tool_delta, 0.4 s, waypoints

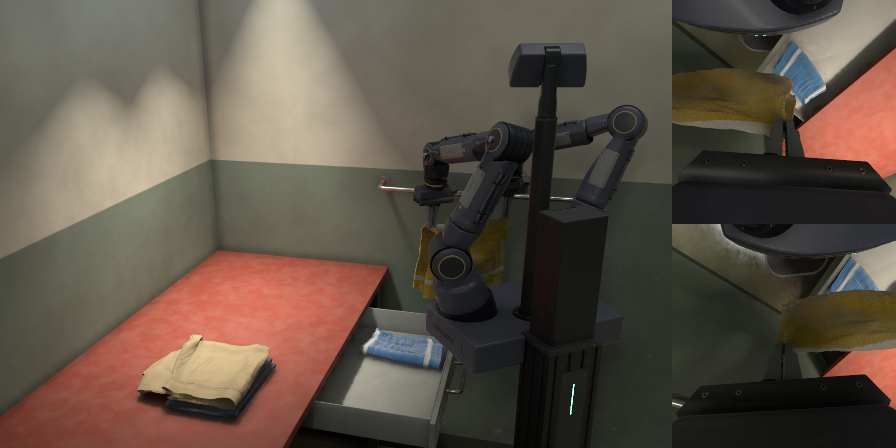R 514 627 1956, -5 99 13, -94 0 -35, 3. L 274 627 1867, -5 99 13, -94 0 -34, 4. Base. Camera 1768, -1 32 95, 100 2 0

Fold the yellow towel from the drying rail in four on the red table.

R500500500500500500498 L500501500500500500499 B548508646
